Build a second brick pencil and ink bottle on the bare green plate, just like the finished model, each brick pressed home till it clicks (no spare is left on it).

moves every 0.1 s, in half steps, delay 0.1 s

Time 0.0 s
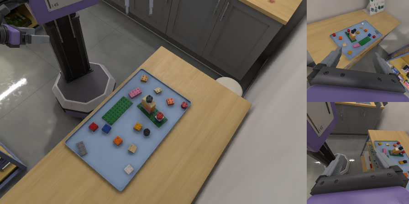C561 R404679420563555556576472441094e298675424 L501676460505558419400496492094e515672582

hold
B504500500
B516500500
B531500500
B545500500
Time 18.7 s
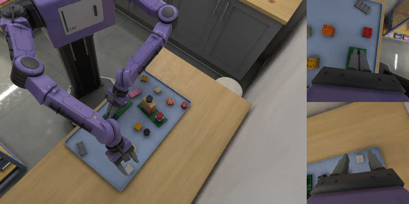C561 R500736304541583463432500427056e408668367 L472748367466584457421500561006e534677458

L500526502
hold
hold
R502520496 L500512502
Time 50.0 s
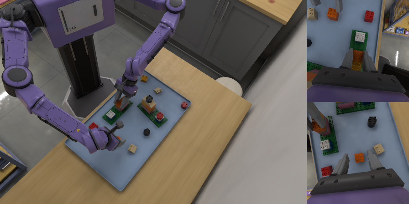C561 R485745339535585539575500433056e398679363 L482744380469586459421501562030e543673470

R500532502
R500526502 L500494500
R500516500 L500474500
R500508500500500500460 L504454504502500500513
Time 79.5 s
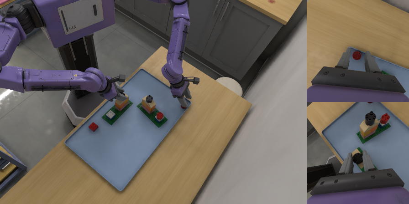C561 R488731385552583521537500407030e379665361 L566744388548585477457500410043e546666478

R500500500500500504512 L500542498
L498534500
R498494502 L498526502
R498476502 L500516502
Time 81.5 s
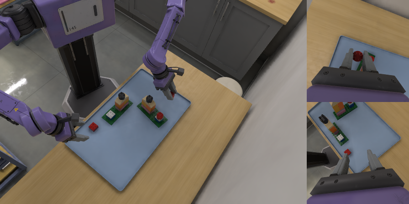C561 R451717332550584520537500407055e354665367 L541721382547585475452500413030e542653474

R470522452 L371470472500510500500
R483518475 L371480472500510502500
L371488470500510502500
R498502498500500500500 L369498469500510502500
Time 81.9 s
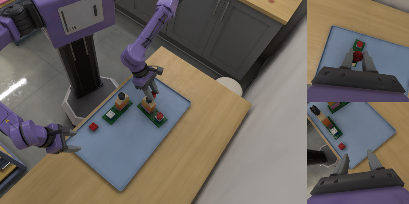C561 R446720324550584520537500407055e354666366 L519716377545585472447500415030e534648466

L369506469500510500500
L369516471500510500500
L371526472500508500500
L377542472500508500500
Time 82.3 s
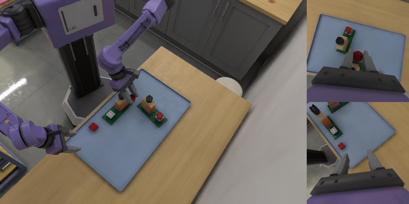C561 R446720324550584520537500407055e354666366 L497717372543585470442500418030e524648455

L387558474500508500500
L409578479498508502500
L435594485498506502500
L464592492
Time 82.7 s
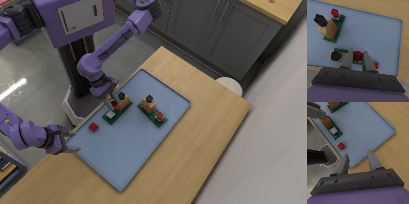C561 R446720324550584520537500407055e354666366 L478727368542585468439501421030e511654444

R502500500 L484578497
L498556500
L500538502
L502520500
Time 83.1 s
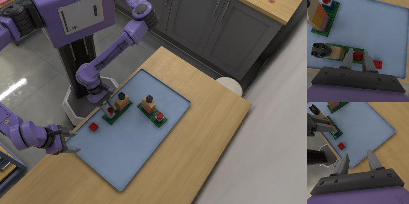C561 R446721324550584520537500407055e354666366 L475740368541585467438500421030e508662440

hold
L502502500
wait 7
L500502500
L498506500
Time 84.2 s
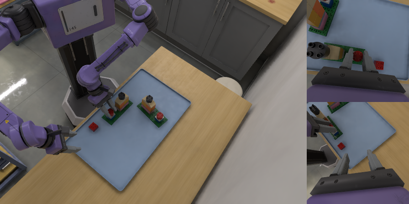C561 R446721324550584520537500407055e354666366 L475742368541585467438500421030e508664440

L498508500
L500510502
L500514502
L500518502
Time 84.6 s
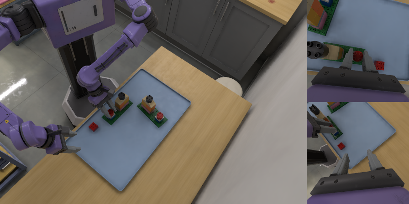C561 R446721324550584520537500407055e354666366 L475744368541585467438500421030e508665440

L500522500502500500500
L500528500
hold
hold
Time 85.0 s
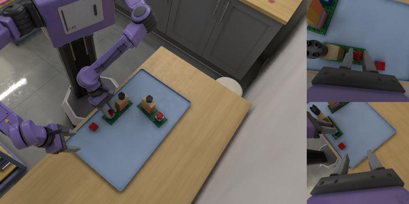C561 R446720324550584520537500407055e354666366 L475745368542584467438500421030e507666439

hold
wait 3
L500512500
L500502500504502504500
L500500500
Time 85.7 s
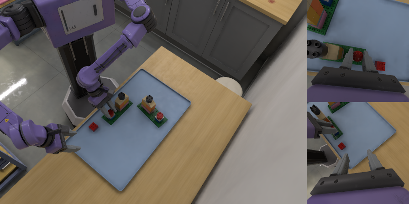C561 R446720324550584520537500407055e354666366 L475745368542584467438500421030e507666439

L500500500502502502513
hold
L500494502500500500500
L500478502
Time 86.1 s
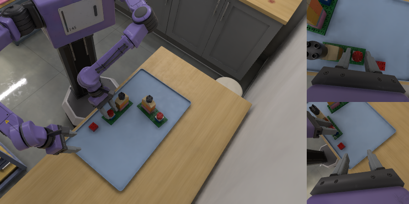C561 R446720324550584520537500407055e354666366 L475745368541585467438500422043e507665440

L502458500
L506430494500504500500
L517410489500508500540
L535406478500518500540
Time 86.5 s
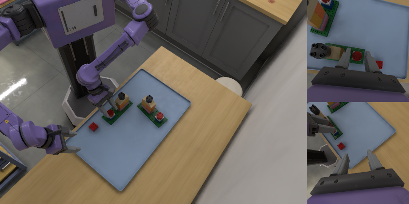C561 R446721324550584520537500407055e354666366 L475739367541585467437500422043e508662441

L554416465502528500540
L570438453502536500518
L577460448502538500500
L577484450500540502500
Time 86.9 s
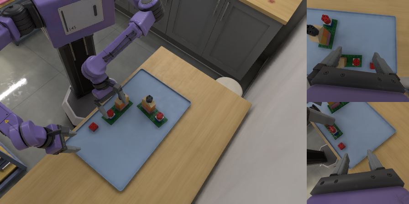C561 R446720324550584520537500407055e354666366 L483724362536586463427501432094e515655445

L573502452500538502500
L554522467500528500500
L533536480500516500500
L512532491
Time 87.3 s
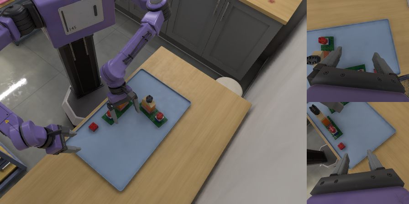C561 R446720324550584520537500407055e354666366 L495723354526586456414500449094e522658449

hold
hold
hold
L500500502
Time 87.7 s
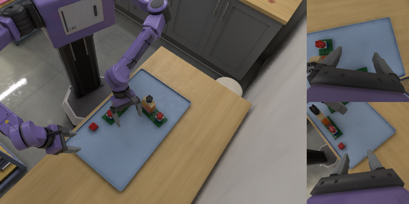C561 R446721324550584520537500407055e354666366 L496727352525586456412500452094e522661449

hold
hold
hold
hold
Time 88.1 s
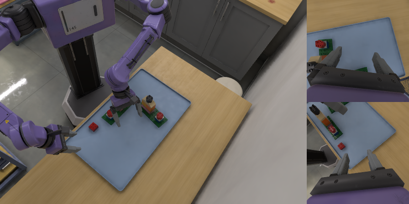C561 R446721324550584520537500407055e354666366 L496727353525586456412500452094e522661449

hold
hold
hold
hold
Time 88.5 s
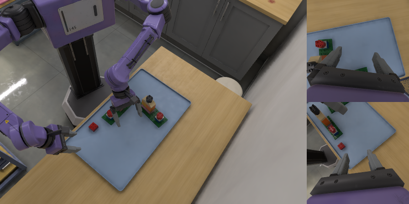C561 R446721324550584520537500407055e354666366 L496727353525586456413500452094e522661449

done
